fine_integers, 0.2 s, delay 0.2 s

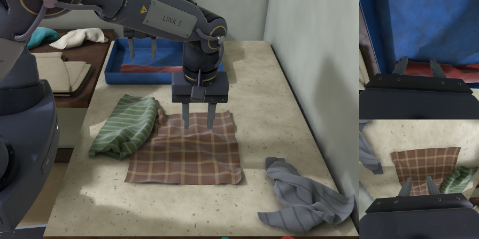R 512 -73 132, 1 10 -100, -99 12 0, 40. L 406 423 57, 0 0 -100, 99 -13 0, 60. Base. Camera 398 -712 611, 9 80 -59, 99 -11 0
51168,-7339,13167,-20372,22923,1019,4000,40569,42321,5728,23577,20743,-12,5991,0,0,0

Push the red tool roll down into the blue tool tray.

51169,-7353,13164,-20368,22920,1026,4000,40331,42379,2590,23577,20748,23,5991,0,1,0
